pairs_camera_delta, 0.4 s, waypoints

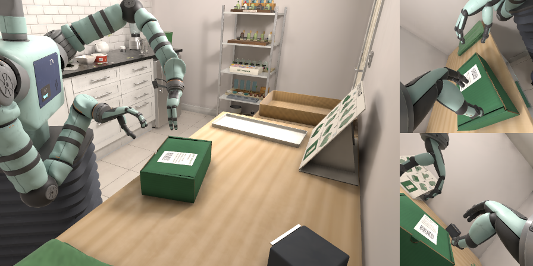R -193 -10 868, 66 75 0, 64 -57 -52, 49, tips 13 8 105, 18 70 106, 3 70 105. L -92 -34 981, 6 93 35, -3 -35 94, 61, tips 13 -2 105, 18 -76 106, 3 -75 105. Base. Camera 528, 2 -91 -41

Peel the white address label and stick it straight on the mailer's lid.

R: position x=+0 y=+1 z=+0 rotation rx=+0.0 ry=+0.1 rz=-0.1 grip=+1 thumb thumb_x=+0 thumb_y=+0 thumb_z=+0 index index_x=+0 index_y=+0 index_z=+0 middle middle_x=+0 middle_y=+0 middle_z=+0 | L: position x=+19 y=-46 z=+64 rotation rx=-1.6 ry=-5.9 rz=+1.8 grip=-1 thumb thumb_x=+0 thumb_y=+0 thumb_z=+0 index index_x=+0 index_y=+0 index_z=+0 middle middle_x=+0 middle_y=+0 middle_z=+0 | base forward=+0 left=+0 turn_left=+0.0
